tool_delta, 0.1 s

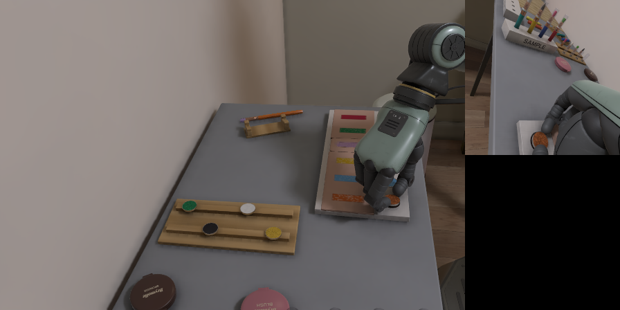R 208 533 578, 0 100 0, -77 0 -64, 9, tips 22 36 129, 24 74 131, 8 53 78, -13 50 69. Base. Camera 548, -6 58 81, 99 11 0

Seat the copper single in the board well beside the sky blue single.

R500500502500500500491t501504498i501496498m500500501r500500500 B500500500
